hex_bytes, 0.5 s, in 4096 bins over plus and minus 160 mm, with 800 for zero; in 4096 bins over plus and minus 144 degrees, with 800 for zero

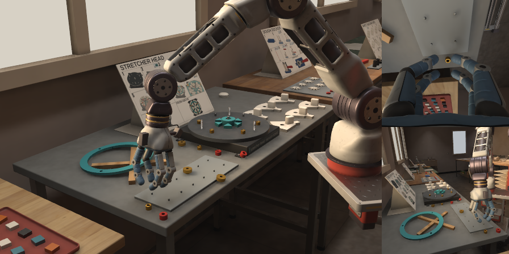R -111 513 1013, -12 98 -13, 74 1 -67, 24, tips 18 -20 147, 18 20 147, -18 20 147, -18 -20 146. Base. Camera 584, -1 34 94, 100 2 0

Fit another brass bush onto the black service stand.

66B84191C7F67FC7C9CE5800800800800800800800800800800800800800800800
